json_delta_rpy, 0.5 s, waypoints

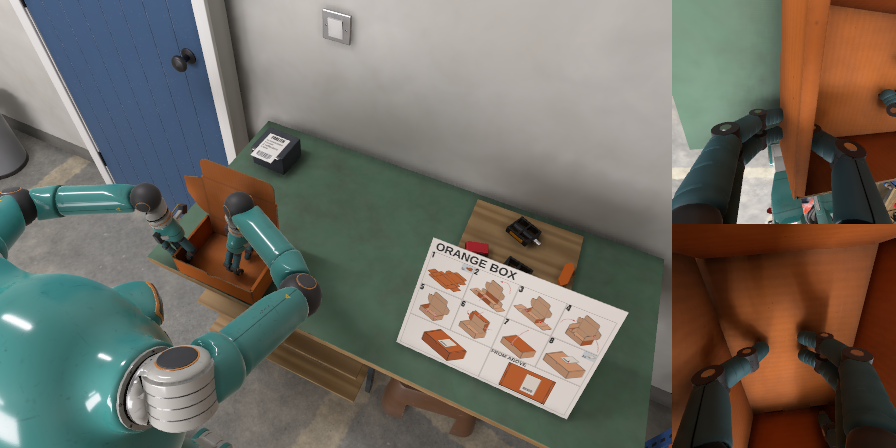R 471 -5 21, -7 8 -99, -100 2 7, 31, tips 0 -25 145, 12 23 147, -12 23 146. L 417 146 29, 4 -19 -98, -2 -98 19, 4, tips 0 14 144, 12 -7 144, -12 -7 144. Base. Camera -98 -562 1161, 56 27 -79, 44 -90 1

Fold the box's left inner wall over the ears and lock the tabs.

{"right": {"position": {"x": 0.7, "y": -73.1, "z": 1.2}, "rotation": {"roll": 0.0, "pitch": -0.4, "yaw": -0.4}, "grip": 0.00, "thumb": {"thumb_x": 0.0, "thumb_y": 31.5, "thumb_z": -11.9}, "index": {"index_x": 0.0, "index_y": -26.2, "index_z": -8.6}, "middle": {"middle_x": 0.0, "middle_y": -25.5, "middle_z": -8.7}}, "left": {"position": {"x": 9.7, "y": -77.0, "z": -3.2}, "rotation": {"roll": 8.8, "pitch": -8.8, "yaw": -0.3}, "grip": 0.00, "thumb": {"thumb_x": 0.0, "thumb_y": -20.8, "thumb_z": -10.9}, "index": {"index_x": 0.0, "index_y": 15.9, "index_z": -7.9}, "middle": {"middle_x": 0.0, "middle_y": 13.9, "middle_z": -6.8}}, "base": {"forward": 0.2, "left": -0.1, "turn_left": 0.0}}
